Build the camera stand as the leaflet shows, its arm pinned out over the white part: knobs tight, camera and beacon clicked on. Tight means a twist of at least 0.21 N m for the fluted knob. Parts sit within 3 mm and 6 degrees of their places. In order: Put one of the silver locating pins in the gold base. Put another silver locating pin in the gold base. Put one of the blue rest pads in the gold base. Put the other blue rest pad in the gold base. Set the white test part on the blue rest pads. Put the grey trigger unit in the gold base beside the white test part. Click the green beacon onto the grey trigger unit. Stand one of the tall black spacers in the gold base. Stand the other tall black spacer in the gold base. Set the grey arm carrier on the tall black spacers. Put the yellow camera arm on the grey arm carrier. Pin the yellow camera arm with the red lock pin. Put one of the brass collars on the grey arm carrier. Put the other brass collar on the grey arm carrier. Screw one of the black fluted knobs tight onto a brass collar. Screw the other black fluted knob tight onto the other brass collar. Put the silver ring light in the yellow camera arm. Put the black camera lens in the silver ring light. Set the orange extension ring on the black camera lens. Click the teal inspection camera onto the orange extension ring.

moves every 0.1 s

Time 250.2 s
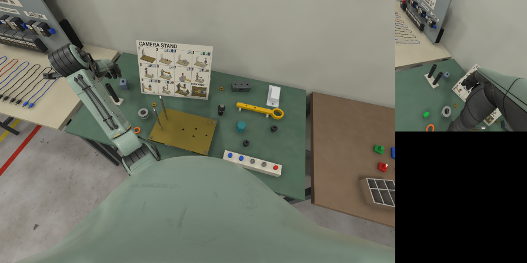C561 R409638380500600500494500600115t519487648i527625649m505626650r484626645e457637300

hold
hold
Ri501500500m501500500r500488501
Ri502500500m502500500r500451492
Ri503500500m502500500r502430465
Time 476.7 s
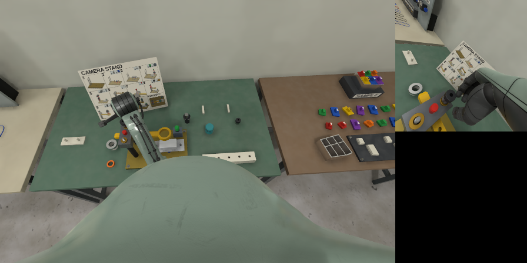C561 R421673366499600500450500587023t520534648i530576649m508575648r487549579e480656278

R477501501500495499500i501501500
R476499493500495500500i501503501r500500501
R478499485500496501500t504503500
R478499481500496501500t510508500
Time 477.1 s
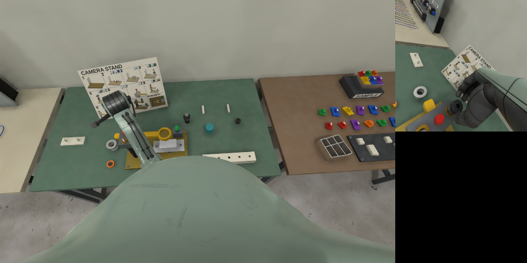C561 R413673364500600500444501583035t510524649i531578650m508578650r487549580e476655278

R482500480501495501500t513513500
R492501483500495500500t508513499
R507501488499496500500t501502499
R518500494500496501500t497498500
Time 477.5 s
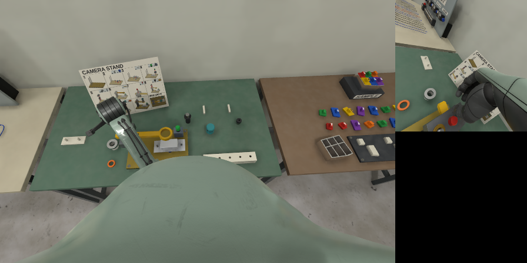C561 R411673356500600500438500579021t523538648i531578650m508578650r487549580e479656275

R524500502500496501500
R525500510499496500500
R525502518499496499500m498489497
R522503522499496499500m498483496
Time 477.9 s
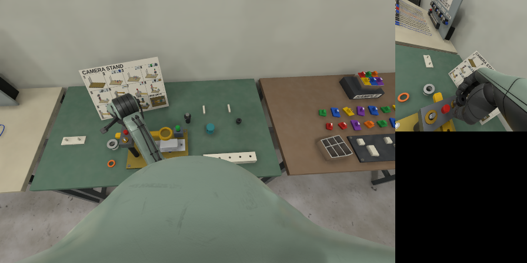C561 R419673360499600501432499574032t520535649i533585651m508586652r487549580e483657276

R516502521499497499500i498493498m499486496
R506501517500497499500i497489498m500497499
R492500510500496500500i498491498m500503501
R482500503500495500500i500499500
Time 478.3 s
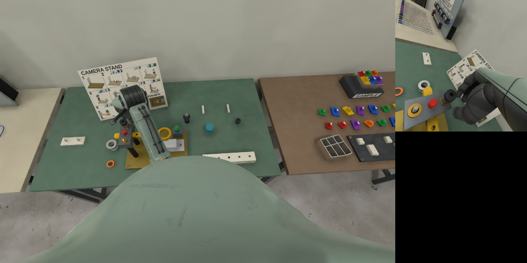C561 R420673367499600499428500569022t519534649i530576649m508575649r487549580e480655282

R478500495501495499500
R479500488501496500500i501502501
R482500481500497501500
R484500475t511507500i500501500
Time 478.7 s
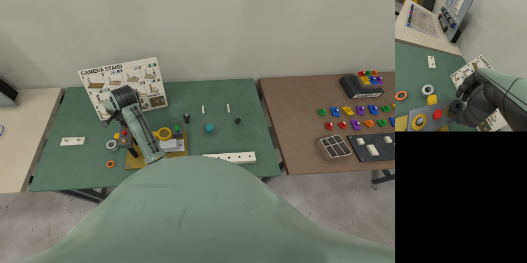C561 R412673363500600500424500565034t509525649i531578650m508578650r487549580e477654281

R487500475t514512499
R494501481t510513498
R508502491t501503499
R518500499t497499500
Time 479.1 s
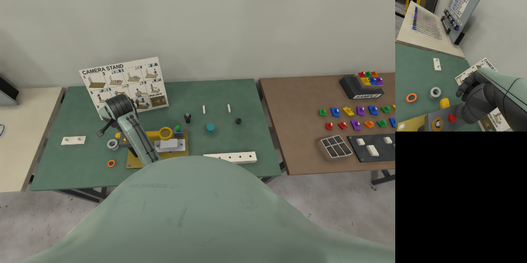C561 R412674356500600501424500565022t523537648i531578650m508578650r487549580e481656276

R522499507t496497501
R522500514m500498499
R521502520m499490497
R519502523m499485496
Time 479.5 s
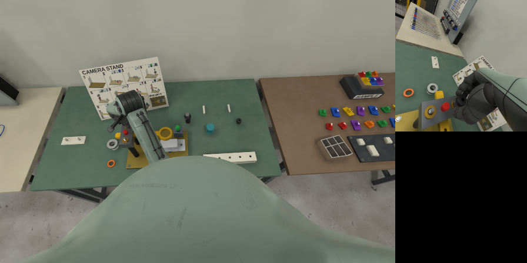C561 R419673361499600501423499564032t519534649i532584651m509586652r487549580e484656278

R514502522i498493499m499487496
R505502517i498489498m500497499
R493500509i499491499m500502501
R483499502i500499500
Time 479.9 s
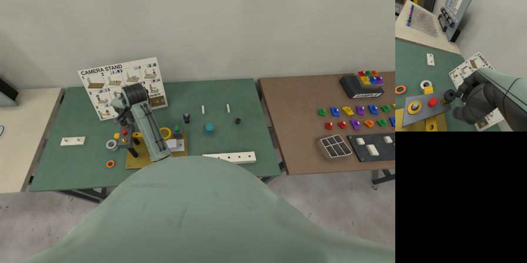C561 R419673368499600500424499565023t519534649i530576650m508576649r487549580e480654283

R478500493i500502500
R479500487
R483500480m500501500
R484500475t512507500
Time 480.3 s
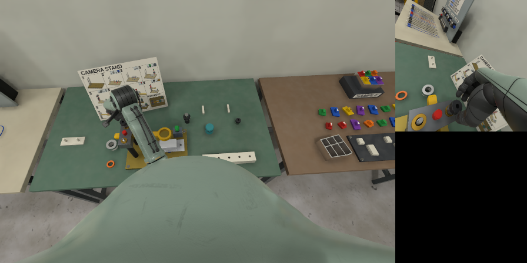C561 R412673363500600500424500565033t508525649i530578650m508578650r487549580e478654281

R487500475t515511499
R495501481t511513498
R509502491t502503499
R518500499t497499500
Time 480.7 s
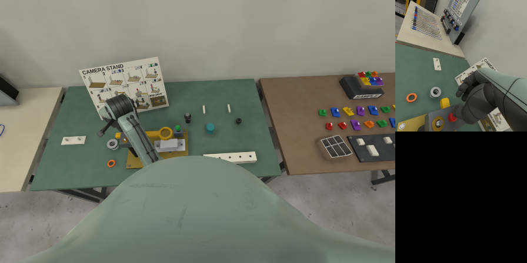C561 R412674356500600501424500565022t523537648i530578650m508578650r487549580e481656276

R522499507
R522500514t498498501
R521502521m498489497
R519502523m498484496
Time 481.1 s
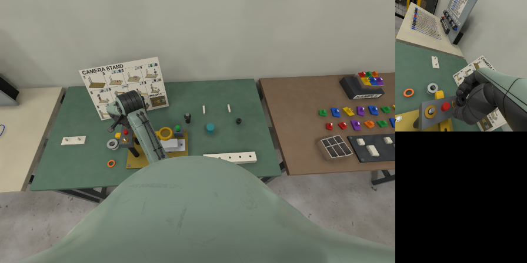C561 R419673361499600501423499564032t520534649i532584651m508586652r487549580e484656278

R514502522m499486496
R507502518i498489499m500497500
R500500509i499491499m500502501
R496499502i500499500m501504501
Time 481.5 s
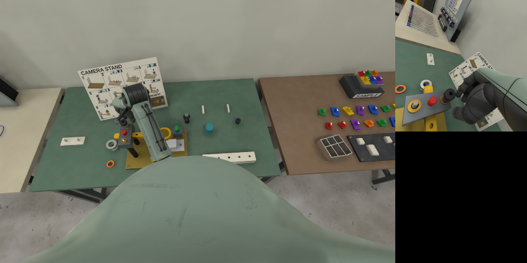C561 R421674368499600500424500565023t520534649i530576650m508575649r487549580e481654282

hold
hold
R494500501i500501500
R487500500i500501500
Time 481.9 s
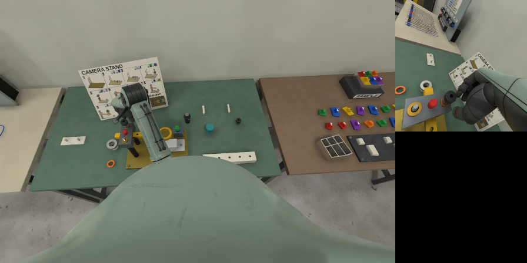C561 R419674368499600500424500565024t520534649i531577650m509578650r487549580e481654283

R481500493
R479500486
R481500480
R484500476t511507499
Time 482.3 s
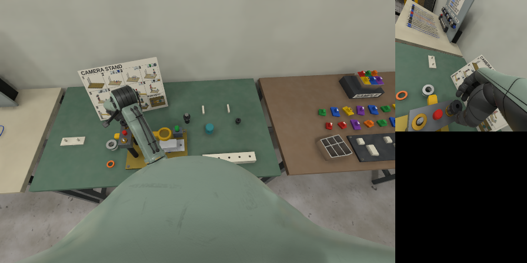C561 R412674363500600500424500565035t509524649i531578650m509578650r487549580e478654281

R489500476t514513499
R496501482t509513498
R508501491t501503500
R517500498t497499500
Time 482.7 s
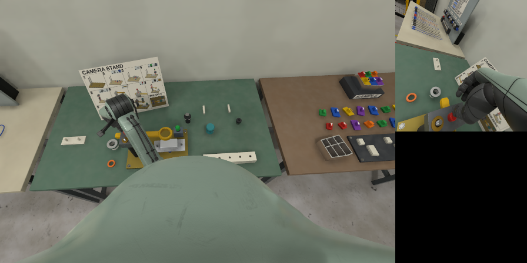C561 R412674356500600501424500565022t523537648i531578650m509578650r487549580e481656276

R521500506t497497500
R522500514t498498500m499498500
R522502521m498490498
R519503524m497484496
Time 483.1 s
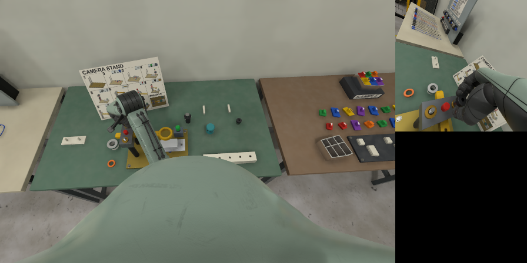C561 R419673361499600501423499564032t520534648i532584651m509587652r487549580e484656278

R514502522i498493499m498486496
R505501517i498489498m500497499
R492500509i499491498m501502500
R482500502i500499500m501504501
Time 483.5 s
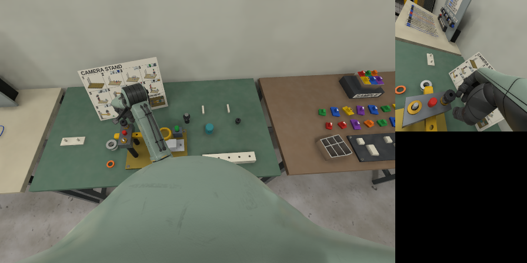C561 R419674368499600500424499565023t520534648i530576649m508575649r487549580e480654283

R479500493
R480500487i500503501
R482500480
R484500475t512507500i500501500
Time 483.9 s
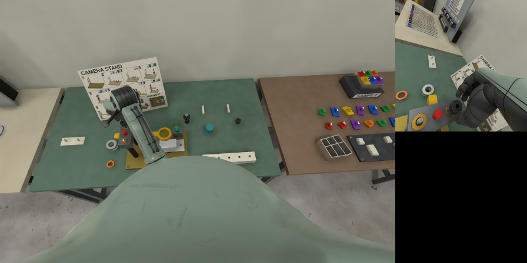C561 R412674363500600500424500565034t509525649i530578650m508578650r487549580e477654281

R488500475t515512500
R495501481t510513499
R508501491t501503500
R518500500t497499500
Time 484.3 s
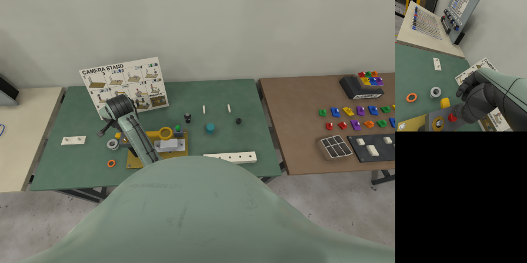C561 R412674356500600501424500565022t523537649i530578650m508578650r487549580e481656276

R522500507t496497500
R522500514
R521502520m498490498
R519503523m498484496
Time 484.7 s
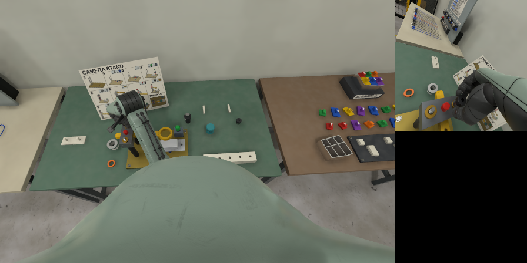C561 R419673361499600501423499564032t520534649i532584651m509587652r487549580e484656278

R514503522i498493499m499486496
R506502518i498489498m500496499
R493500510i499491498m500502501
R482499502i500498499m500504501
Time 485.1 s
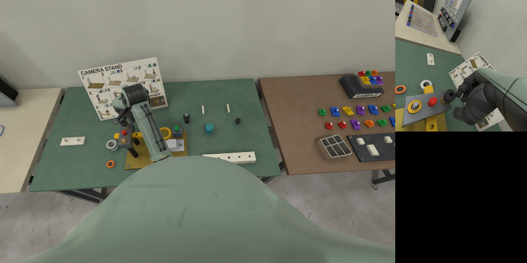C561 R419674368499600500424499565022t520534649i531576649m508575649r487549580e480654283

R478500493i500502500
R480500486i500503501
R483500480
R484500475t512505500
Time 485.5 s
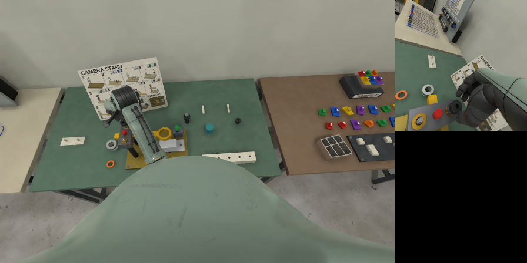C561 R412674363500600500424500565031t506528648i531578650m508578650r487549580e478654281

R487500474t518508501
R492500477t519513500
R506501488t504505500
R517500499t497500500
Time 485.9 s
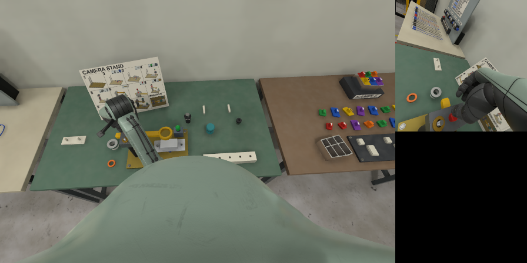C561 R412674356500600501424499565023t524536649i530578650m508578650r487549580e482656276

R523500509
R524500516t497498500
R522501522m498491498
R520501525m497484496
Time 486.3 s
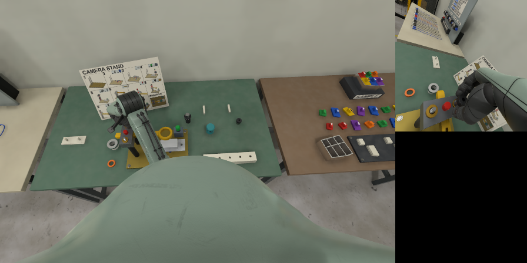C561 R419674360499600500423499563032t520534649i532581651m509589652r487549580e484656278

R516501526m498483496
R508501522i497490498m499491497
R495500511i498491498m500501500
R482499501i500498499m501504501
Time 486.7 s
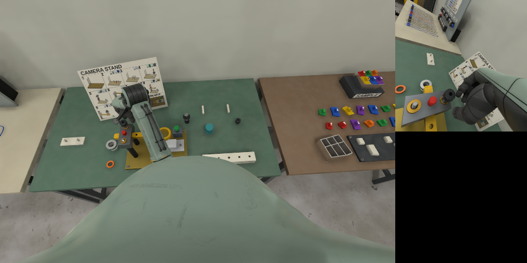C561 R419674367499600500424500564022t520534649i530577650m507574648r487549580e480654282

R477500491i500501500
R478500485m500502501
R482499480
R485500476t513505500
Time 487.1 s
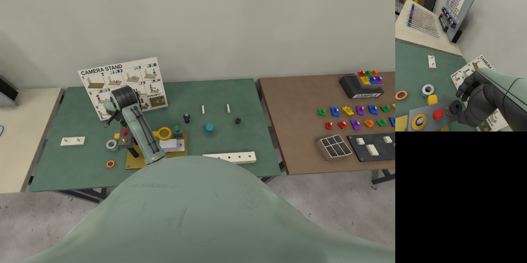C561 R412674363500600500424500565030t504528648i530578650m508578650r487549580e478654280

R488500474t519508500
R492500475t522512500
R503500487t508507499
R515500500t498500500
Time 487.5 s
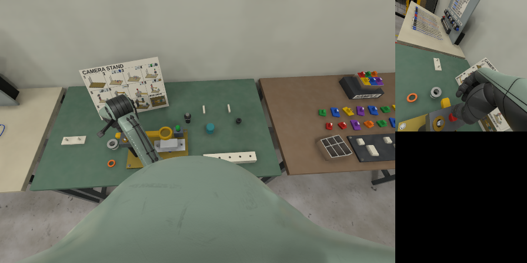C561 R412674356500600501424499565022t525537648i530578650m508578650r487549580e482656277

R521501511t495498500
R519501515
R513501517500502499500
R505501515m498489497
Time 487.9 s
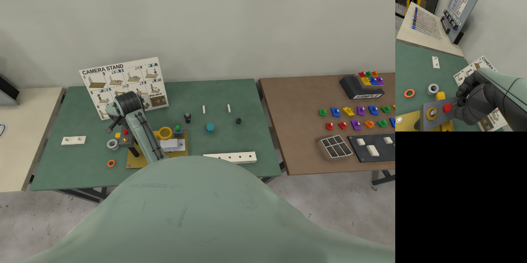C561 R417674360499600500423499564028t520535648i530578650m509586652r487549580e482656278

R501501509m499489496
R500500504i500499500m499491497
R498499500t499504499i500498499m500499499r500500499
Rt500510498i499494499m500499500r500500496
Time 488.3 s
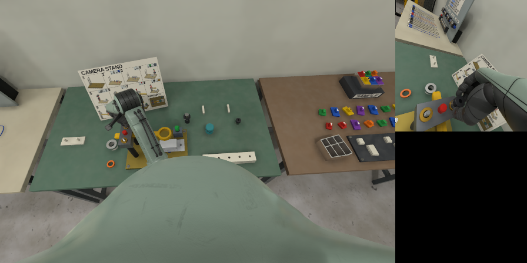C561 R416674362500600500424500565025t520534648i531579650m507577649r487549580e480655279

Rt500514497i499493499m500498500
Rt501511498i499495499m500499500r500500496
Rt501513496i499494498m500497499r500500497
Rt502520494i499490497m500494498r500500497
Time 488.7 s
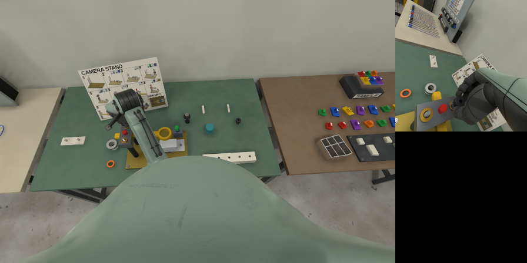C561 R416674362500600500424500565023t520535648i531578650m508577649r487549574e480655279

Rt502524492i499488496m500492497r500501497
Rt502525492i498487496m500491497r500501497
Rr500501497
Rt502525492r500501497
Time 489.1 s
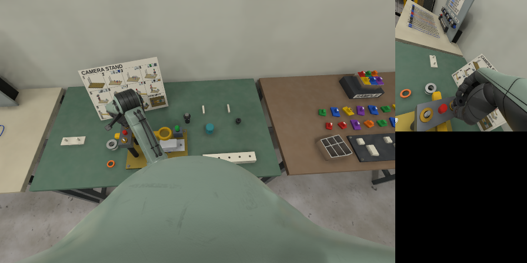C561 R416674362500600500424500565022t520536648i531577650m508576649r486550570e481655279

R499500500500501500500r500501497
R499500500500509500500
R499499500500519500500
R499499500500528500500
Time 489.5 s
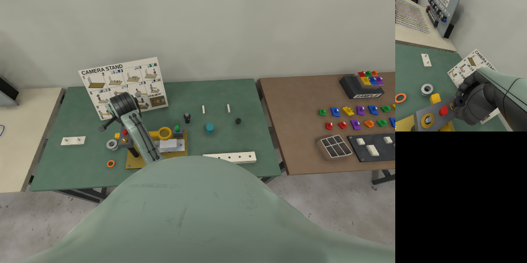C561 R416674361500600500439500579022t516536648i531576649m508577650r486551568e480656277

R499500501500532500500t506525492r500501499
R500499501500530500500
R501499501501525500500t512525492i498490497m499489496
R501499501501515499500
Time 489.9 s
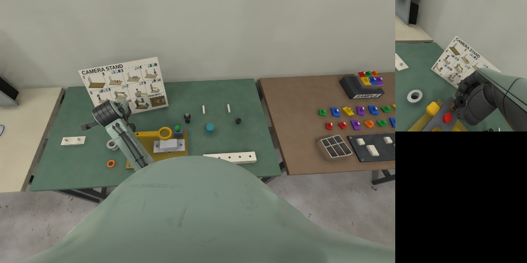C561 R416674361499600500475499597021t512536647i531575649m508579650r486552567e478656274

R501499501500505499500t515525492i498491497
hold
Rt516525492m500488496
hold
Rt517525492i497490497
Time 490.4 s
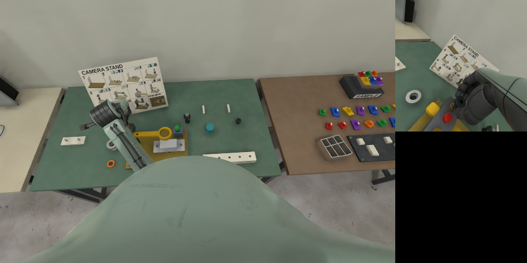C561 R415674361500600500476500597021t512536648i532575649m508578650r486552567e477656274

Rt513519495i498492498m499491497
Rt504507499i499497499m500497499
R501498501t499500500i500500499m500501500
Rt500499500i500501500
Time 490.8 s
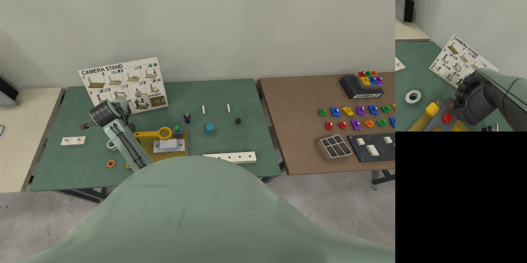C561 R416674361500600500476500597024t512534648i532576649m508580650r486552567e477656274

R501499501i500501500m500501500
Rt501500500i500501500m500501500
Rt501498500i500503500m500503500
Rt503494500i499507500m500506500r500499504
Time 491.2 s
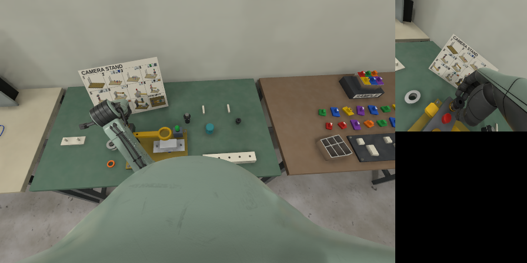C561 R416674362500600500476500597029t513532648i532579649m508582650r486552567e476656274

Rt505490500i499510500m500508500r500497507
Rt505493500m500505499r500497508
Rr500498507
R500498500t502500501r500500505
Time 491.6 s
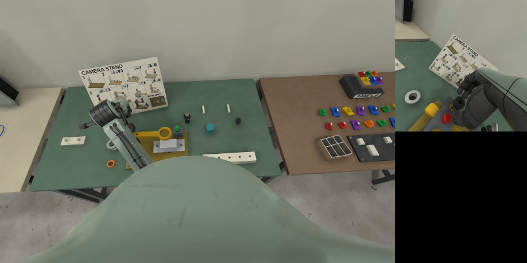C561 R416674362500600500476500597044t518524648i531588649m508588649r487548577e476656274

R501489500t501496500i499504500m500504500r500500503
R506482501t501494500i499506500m500506500r500500502
R523490506500501500500t501495500
R541502510
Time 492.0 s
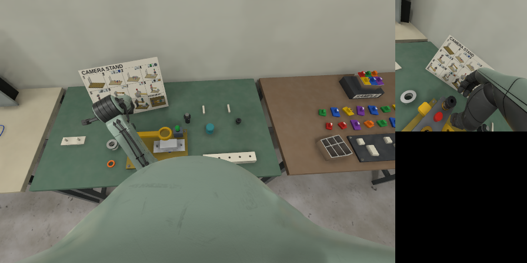C561 R423669363500600500477500597055t519519648i530593649m508593649r487548579e477656276

R550510511499502500500
R551512512
R550514512500502500500
R549515512
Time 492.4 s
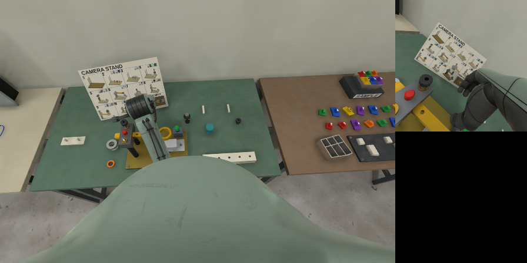C561 R445675369499600500480500598056t519519649i530594649m508594649r487548579e487658272

R549515512500502499500
R550515512500502499500
R550516511500502500500
R550516512501502500500
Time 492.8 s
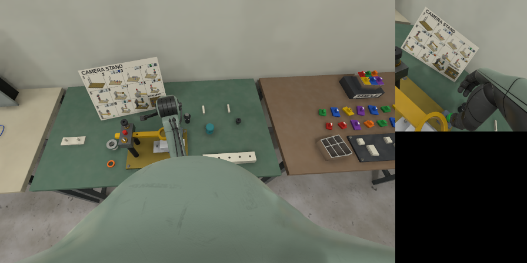C561 R467682374499600499482501598056t519519649i530594649m508594649r487548579e494660269

R549515512501502499500
R549515511500502499500
R549516511500502499500
R549516512500502499500
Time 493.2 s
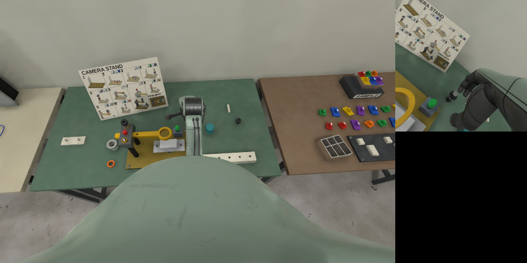C561 R489689379499600499485501599056t519519649i530594649m508594649r487548579e499660269

R550516512500502499500
R549515512501502499500
R549515511501502500500
R549515511500502500500
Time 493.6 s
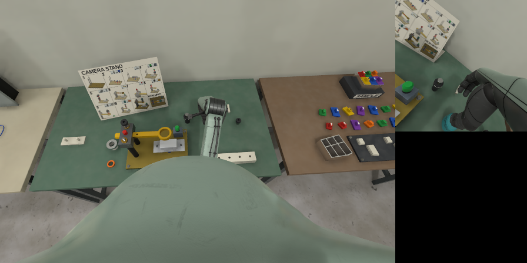C561 R511696384499600499487500599056t519519649i530594649m508594649r487548579e504659272

R549515512500502499500
R549515513501502499500
R549516512501502499500
R549516511500502499500
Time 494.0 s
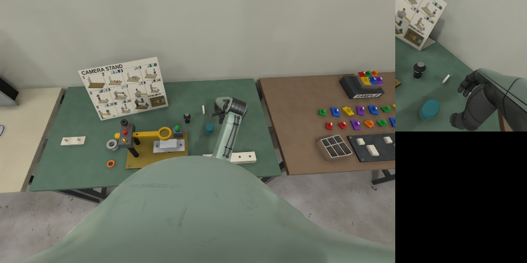C561 R533703390499600499490500599056t519519649i530594649m508594649r487548579e511657279

R549515511500502499500
R548515512501502499500
R547516512501502499500
R543517510500502499500
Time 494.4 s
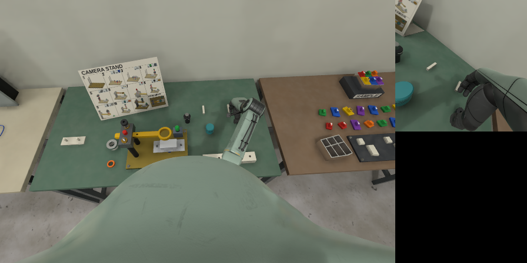C561 R554710395500600499493501600056t519519649i530594649m508594649r487548579e520652288

R532514508
R519511505
R508505502501501499500
hold
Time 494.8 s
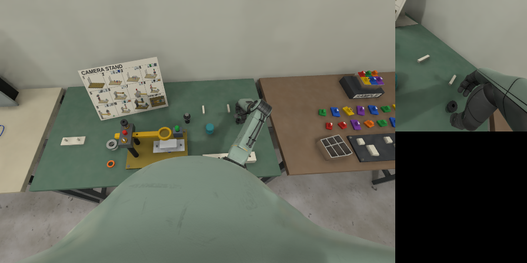C561 R562714396500600500494500600056t519519649i530594649m508594649r487548579e526648293

hold
R499500500500500500500
hold
hold
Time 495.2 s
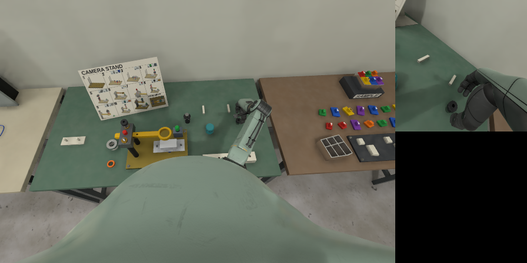C561 R561714396500600500494500600056t519519649i530594649m508594649r487548579e526648292

hold
R499506500t500503500i500499500m500499500
R499513501t500506500i500496500m500496500
R500519501t500506500
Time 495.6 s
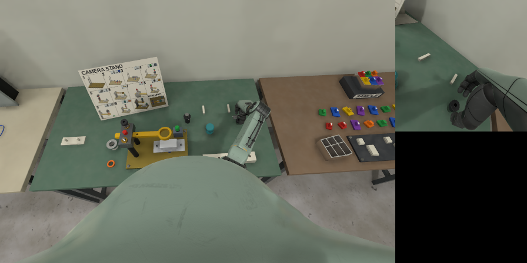C561 R561718397500600500494500600049t519523649i530591649m508591649r487548579e526648293

R500521501t500504500i500496500m500496500
R500519501t500504500i500496500m500496500
R500513500m500496500
Rt500503500i500496500m500496500
